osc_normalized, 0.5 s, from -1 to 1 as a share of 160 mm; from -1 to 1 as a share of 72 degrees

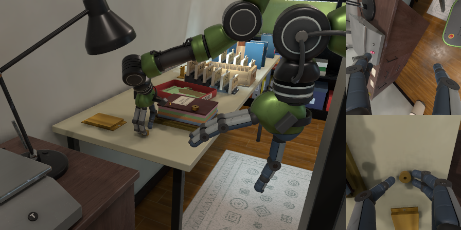R 461 -280 828, 0 0 -100, 37 93 0, 35, tips 0 -26 145, 12 26 147, -12 26 147. L 233 219 1014, 59 -1 -81, -81 0 -59, 126, tips 0 75 145, 12 -74 147, -12 -74 147. Base. Camera 306 674 1286, 6 -92 -39, -100 -8 3

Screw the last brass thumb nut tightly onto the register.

[-0.002, -0.003, -0.035, 0.000, 0.000, 0.000, 0.52, 0.000, 0.022, 0.001, 0.000, -0.031, 0.000, 0.000, -0.034, -0.002, 0.000, 0.000, 0.000, 0.000, 0.000, 0.000, -1.00, 0.000, 0.000, 0.000, 0.000, 0.000, 0.000, 0.000, 0.000, 0.000, 0.000, 0.000, 0.000]
